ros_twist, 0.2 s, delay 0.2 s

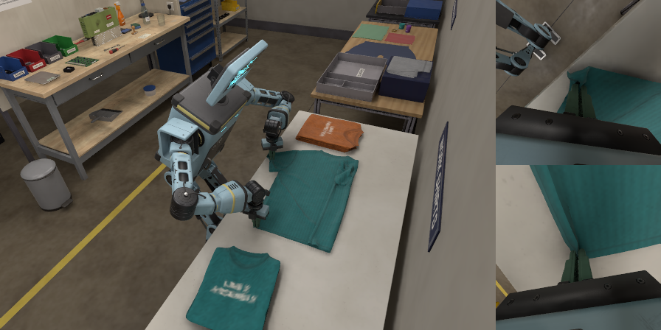R 431 -281 815, 1 0 -100, 100 3 2, 4. L 304 194 816, 0 0 -100, 81 58 0, 3. Base. Camera 886 -1192 2013, -36 68 -64, 90 44 -3

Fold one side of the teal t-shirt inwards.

right_twist: {linear: {x: -0.001, y: 0.002, z: 0.045}, angular: {x: 0.00, y: 0.00, z: 0.00}}
right_gripper: {position: 0.002}
left_twist: {linear: {x: 0.047, y: 0.003, z: 0.101}, angular: {x: -0.05, y: 0.16, z: -0.20}}
left_gripper: {position: 0.002}
cmd_vel: {linear: {x: 0.000, y: 0.000}, angular: {z: 0.00}}
